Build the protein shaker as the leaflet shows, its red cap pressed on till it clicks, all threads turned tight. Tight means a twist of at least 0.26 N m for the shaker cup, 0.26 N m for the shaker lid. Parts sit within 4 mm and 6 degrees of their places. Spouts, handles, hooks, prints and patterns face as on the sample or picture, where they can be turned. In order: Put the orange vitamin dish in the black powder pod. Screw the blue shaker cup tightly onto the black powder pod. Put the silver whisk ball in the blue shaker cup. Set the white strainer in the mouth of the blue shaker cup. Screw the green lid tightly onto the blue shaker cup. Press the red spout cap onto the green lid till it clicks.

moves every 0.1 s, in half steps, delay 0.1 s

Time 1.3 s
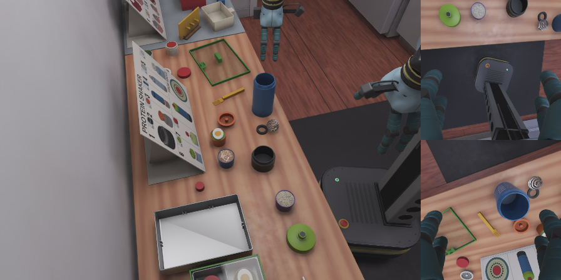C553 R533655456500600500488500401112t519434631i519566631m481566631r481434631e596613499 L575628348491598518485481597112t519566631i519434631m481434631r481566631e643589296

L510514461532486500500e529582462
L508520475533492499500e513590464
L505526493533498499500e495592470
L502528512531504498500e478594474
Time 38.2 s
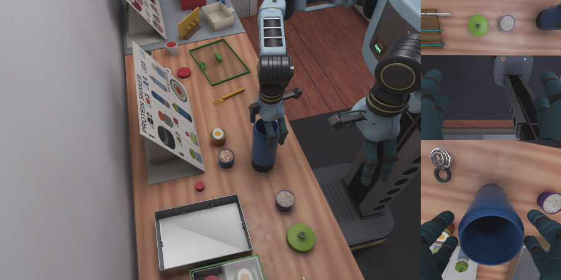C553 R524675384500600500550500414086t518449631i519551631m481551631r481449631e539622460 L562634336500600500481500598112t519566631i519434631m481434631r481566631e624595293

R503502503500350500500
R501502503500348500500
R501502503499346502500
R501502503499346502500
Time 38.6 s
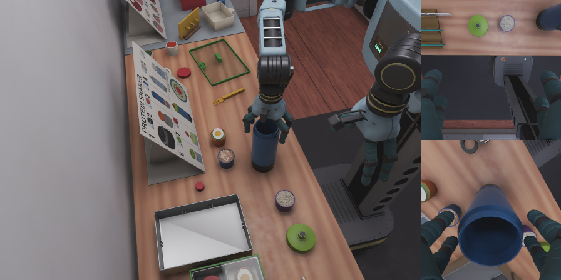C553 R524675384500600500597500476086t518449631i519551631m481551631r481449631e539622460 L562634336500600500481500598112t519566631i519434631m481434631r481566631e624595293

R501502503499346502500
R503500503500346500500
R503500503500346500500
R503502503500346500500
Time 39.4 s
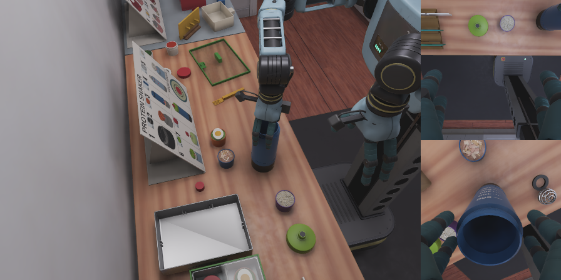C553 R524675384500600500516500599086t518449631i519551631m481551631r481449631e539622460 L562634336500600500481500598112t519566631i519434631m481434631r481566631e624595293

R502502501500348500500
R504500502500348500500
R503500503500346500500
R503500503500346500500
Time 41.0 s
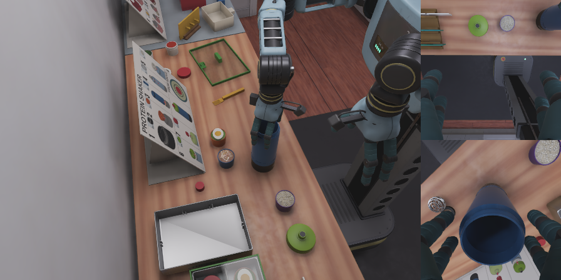C553 R524675384500600500460500408086t518449631i519551631m481551631r481449631e539623459 L562634336500600500481500598112t519566631i519434631m481434631r481566631e624595293

hold
hold
hold
Rt500513500i500488500m500488500r500512500
hold
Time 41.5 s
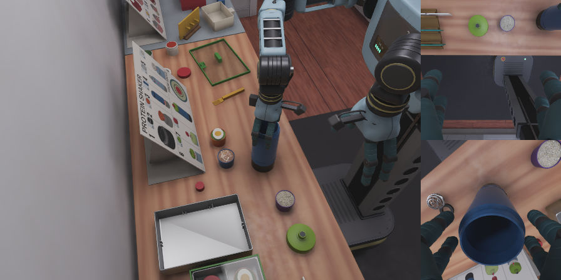C553 R524675384500600500462500408085t518449631i519551631m481551631r481449631e539623459 L562634336500600500481500598112t519566631i519434631m481434631r481566631e624595293

Rt500513500i500488500m500489500r500511500
Rt500511500i500488500m500489500r500511500
Rt500505500i500492500m500492500r500507500
Rt500517497i500473495m500473495r500525495
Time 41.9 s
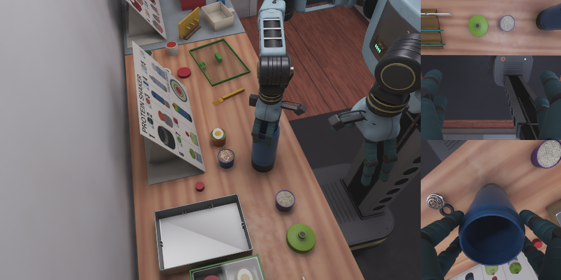C553 R524675384500600500462500408063t518462631i519541631m481541631r481461631e539623459 L562634336500600500481500598112t519566631i519434631m481434631r481566631e624595293

Rt500529493i500456487m500456487r500541487
Rt500533490i500451482m500452482r500546482
Rm500452482r500545483
Rt499531491
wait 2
R503502503500514500500
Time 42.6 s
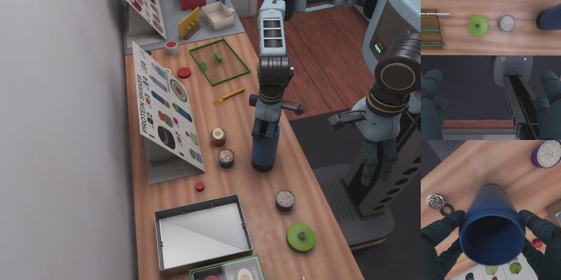C553 R524675384500600500462500408060t519464630i519540631m481539631r481463631e539623459 L562634336500600500481500598112t519566631i519434631m481434631r481566631e624595293

R504508502500540500500
R504514502500574500500
R504520502500608500500
R501522503500632500500
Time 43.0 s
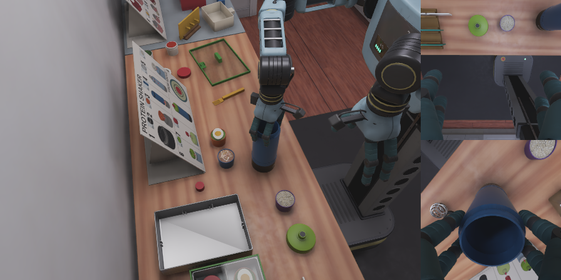C553 R525675384500600500435500424060t519464630i519540631m481539631r481463631e539623459 L562634336500600500481500598112t519566631i519434631m481434631r481566631e624595293

R501522503500646500500
R499522502500652500500
R499520502500654500500
R499520502498654499500
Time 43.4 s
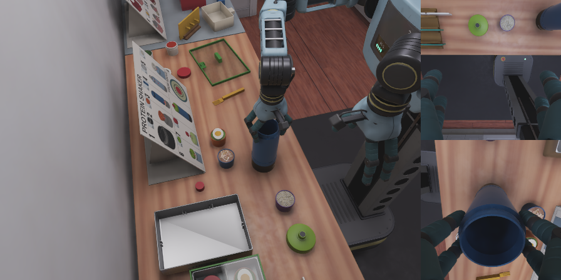C553 R525675384499600500400499492060t519464630i519540631m481539631r481463631e539623459 L562634336500600500481500598112t519566631i519434631m481434631r481566631e624595293

R499520502498656499500
R499520502498656499500
R499518502501656498500
R499518502501654498500
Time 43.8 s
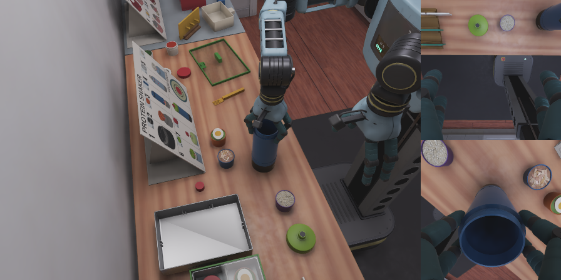C553 R525676383499600500427500568060t519464630i519540631m481539631r481463631e539623459 L562634336500600500481500598112t519566631i519434631m481434631r481566631e623595293

R499518502501654498500
R498520504500654500500
R498520504500654500500
R498518504500654500500
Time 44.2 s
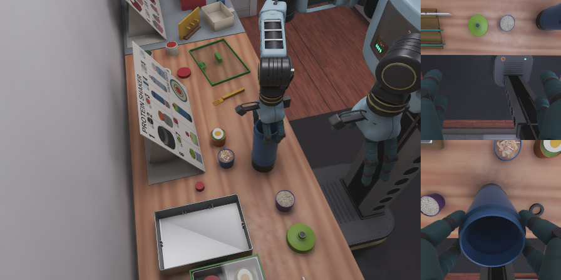C553 R524676383500600500489500599060t519464630i519540631m481539631r481463631e539623458 L562634336500600500481500598112t519566631i519434631m481434631r481566631e623595293

R498520504498656499500
R498520504498656499500
R500520504500656500500
R500518504500656500500
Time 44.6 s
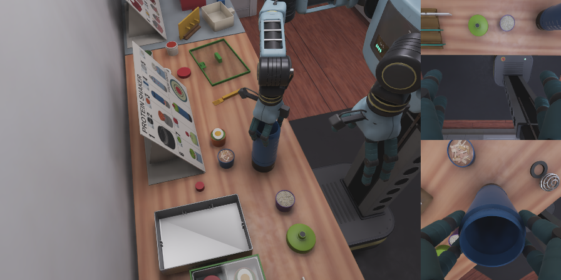C553 R524676384500600500573500568060t519464630i519540631m481539631r481463631e539624459 L562634336500600500481500598112t519566631i519434631m481434631r481566631e624595293

R498518504500656500500
R499502502500496500500
hold
hold
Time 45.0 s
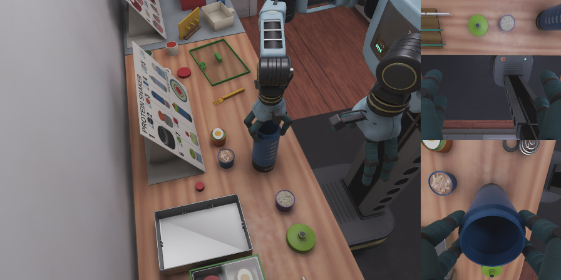C553 R524676384501600500591500542060t519464630i519540631m481539631r481463631e539624459 L562634336500600500481500598112t519566631i519434631m481434631r481566631e624595293

hold
hold
hold
hold
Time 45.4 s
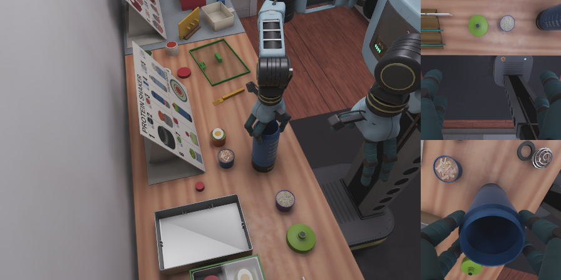C553 R524676383500600500585500553060t519464630i519540631m481539631r481463631e539624459 L562634336500600500481500598112t519566631i519434631m481434631r481566631e624595293

R501508503
R501514503
R501516503500504500500
R501518503500510500500
R501520503500518500500
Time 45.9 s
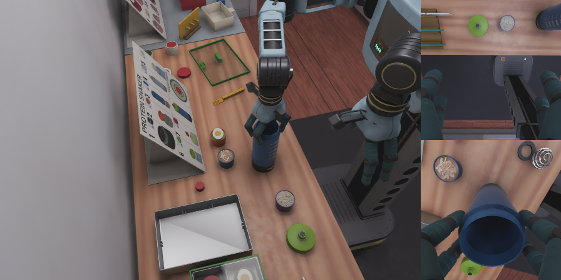C553 R524676383500600500585500552060t519464630i519540631m481539631r481463631e539624459 L562634336500600500481500598112t519566631i519434631m481434631r481566631e624595293

R501520503500526500500
R501520503500528500500
R501520503500528500500
R499520502500522500500
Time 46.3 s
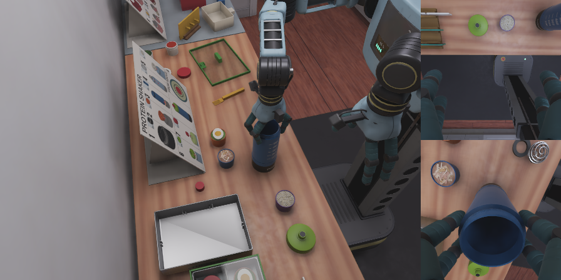C553 R524676384500600500591500541060t519464630i519540631m481539631r481463631e539624459 L562634336500600500481500598112t519566631i519434631m481434631r481566631e624595293

hold
hold
hold
hold
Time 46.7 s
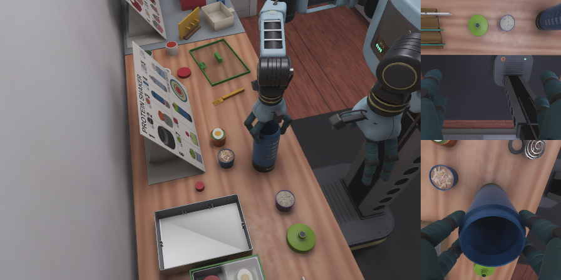C553 R524676383500600500593500537060t519464630i519540631m481539631r481463631e539624459 L562634336500600500481500598112t519566631i519434631m481434631r481566631e624595293

R501510503t500528493i500456486m500456486r500541486
R503502503t500513498i500479497m500479497r500520497
R503500503t500499500i500501500m500501500r500499500
Rt500497500i500502500m500503500r500498500
Rt500496500i500504500m500504500r500496500
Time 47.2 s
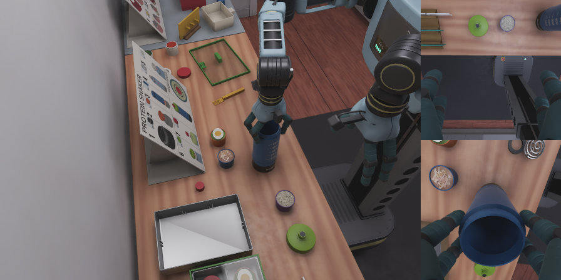C553 R524676383501600500593500536064t519462630i519542631m481542631r481461631e539624459 L562634336500600500481500598112t519566631i519434631m481434631r481566631e624595293

Rt499487500i500512500m500512500r500487500
Rt499485501i500514500m500513500r500485500
Rt499491501i500506500m500506500r500490500
Rt500498500r500497500
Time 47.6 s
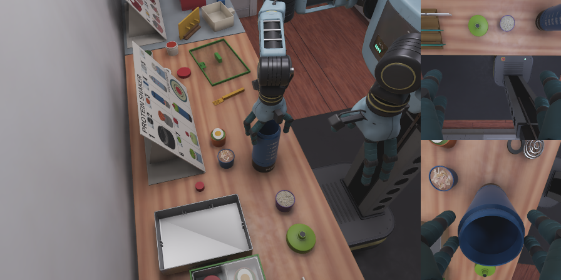C553 R525675384500600500593500536088t519448631i519553631m481552631r481449631e539624459 L562634336500600500481500598112t519566631i519434631m481434631r481566631e624595293

R502498501i500498500m500498500r500501500 L502504505t500494500i500506500m500506500r500494500
R502484501t500501500 L497510518t500488500i500512500m500512500r500488500
R503466503i500499500 L492518536t500488500i500512500m500512500r500488500e471492507
R500440506 L484528558500502500500t500489500i500511500m500511500r500489500e452490512
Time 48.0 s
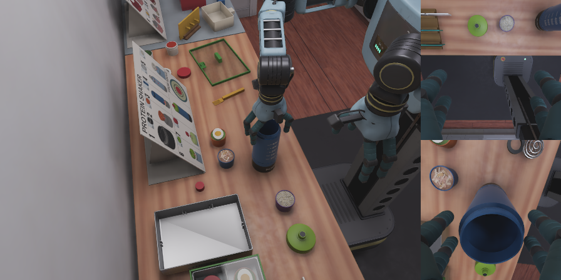C553 R525673383500600500593500536087t519449631i519552631m481551631r481449631e539623459 L561635337500600500481500598095t519555631i519444631m481444631r481556631e622594293

R496422514 L480538578t500489500i500511500m500511500r500489500e438484520
R483412536 L475548598500504500500t500489500i500511500m500511500r500489500
R465412563 L469556613t500489500i500511500m500511500r500489500
R449426591 L466562624502504501500t500489500i500511500m500511500r500489500
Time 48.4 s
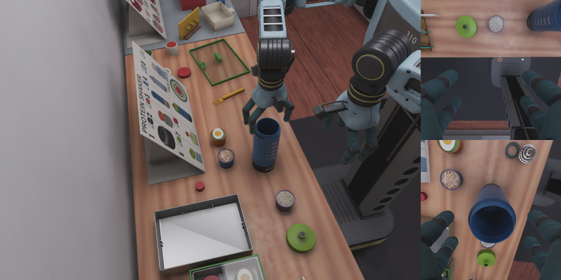C553 R522661387500600500593500536087t519449631i519552631m481551631r481449631e539617462 L557641350500600499483501599069t519542631i519456631m481456631r481544631e612590297

R439444611 L465564631502504501500t500489500i500511500m500511500r500489500e400458573
R432464621 L465566633t500495500i500510500m500510500r500490500e398464583
R428478626 L465566633502504501500t500496500i500505500m500505500r500495500e399472592
R427488628 L465566633t500497499i500503499m500503499r500497499
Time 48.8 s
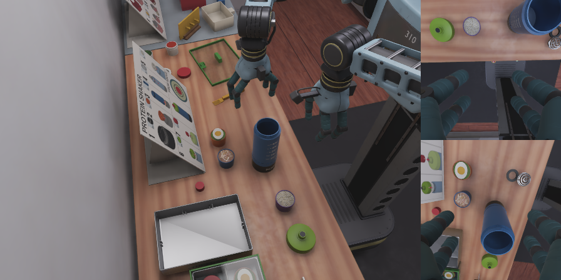C553 R512653405500600499593500536087t519449631i519552631m481551631r481449631e539615475 L552651370501600499485501599049t519532631i519467632m481467632r481533632e595584309

R429494631 L463566632501504503500t500491498i500511498m500511498r500489498
R427498630 L463566630t500499500i500501500m500501500r500499500
R427502628 L463568630503504503500t500502500
R427504628 L466572629504504502500t500504501e424524616
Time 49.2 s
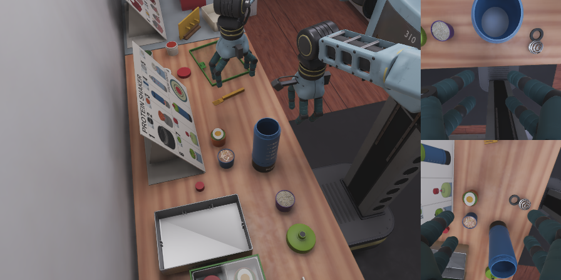C553 R501652422501600499593500536087t519449631i519552631m481551631r481449631e540615485 L546660387501600499486501599040t519528631i519472631m481472631r481528631e584584322

R431508625 L466576624504504502500
R437516615 L469586617501504503500
R446524599 L470594609501504503500
R463534569 L474606595501504503500
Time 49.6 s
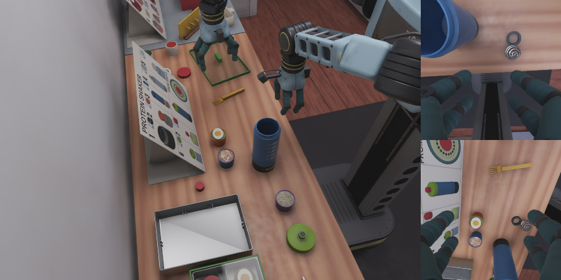C553 R489654443501600499593500536087t519449631i519552631m481551631r481449631e543616495 L540673409501600499489501599046t519531631i519469631m481469631r481531631e570591344

R479540541 L479616578501504503500
R491532516 L486618550
L493612527503504503500
R503508499 L498596510
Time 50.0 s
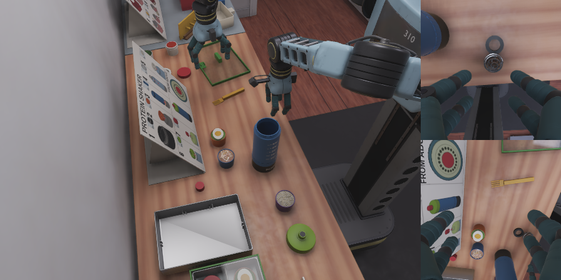C553 R486659448501600499593500536087t519449631i519552631m481551631r481449631e544618497 L537689419501600499490501600046t519531631i519469631m481469631r481531631e565600355

L499576502
L501550498
hold
hold
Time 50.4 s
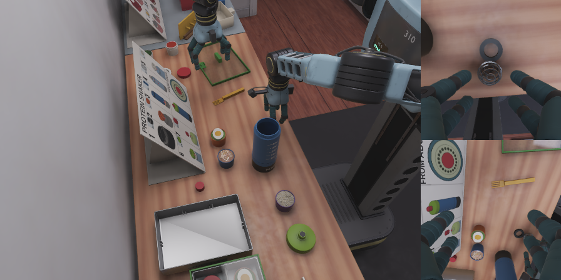C553 R486659448500600500593500536087t519449631i519552631m481551631r481449631e544618497 L537700420500600500491500600046t519531631i519469631m481469631r481531631e563607358

hold
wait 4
R504500495 L502500496
R505500493
L502502494
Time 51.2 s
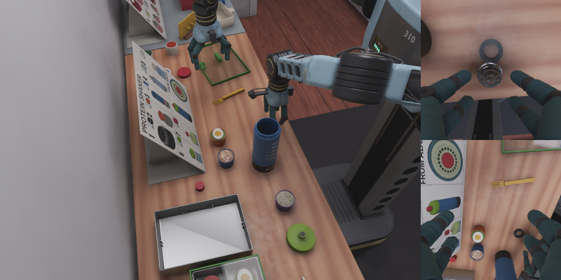C553 R486659448500600500593500536087t519449631i519552631m481551631r481449631e544618497 L537700419500600500491500600046t519531631i519469631m481469631r481531631e563608358

L502502496
hold
hold
L503514499
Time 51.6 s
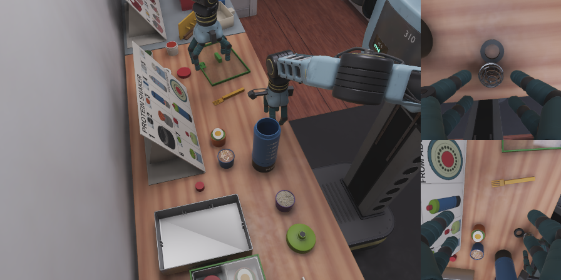C553 R486659448500600500593500536087t519449631i519552631m481551631r481449631e543618497 L537700419500600500491500600046t519531631i519469631m481469631r481531631e563608358

L503528499
L503540497
L503546499
L503546499e494534504
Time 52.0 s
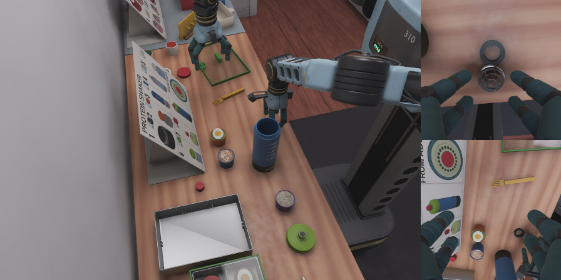C553 R486659448500600500593500536087t519449631i519552631m481551631r481449631e543618497 L537705419500600500491500600046t519531631i519469631m481469631r481531631e562611359

L503540499e495532502
L503528497e496522498
Le498508499
hold
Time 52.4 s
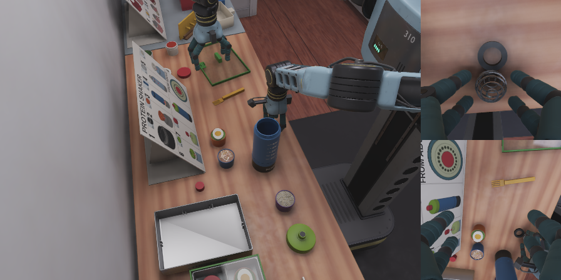C553 R486659448500600500593500536087t519449631i519552631m481551631r481449631e543619497 L537710419500600500491500600046t519531631i519469631m481469631r481531631e561615359

hold
R503502499
hold
Lt500495500i500505500m500505500r500495500
hold
Lt500495500i500505500m500505500r500495500
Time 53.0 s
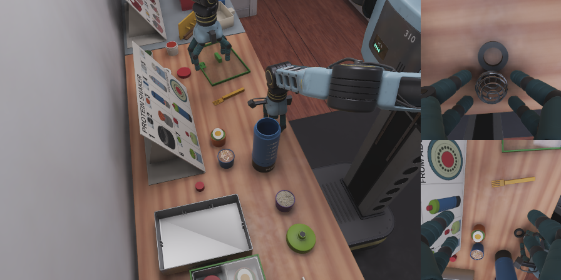C553 R486659448500600500593500536087t519449631i519552631m481551631r481449631e543618497 L537710419500600500491500600044t519530631i519470631m481470631r481530631e561615359

Lt500495500i500506500m500506500r500494500
Lt500495500i500506500m500506500r500494500
Lt500495500i500506500m500506500r500494500
Lt500495500i500506500m500506500r500494500
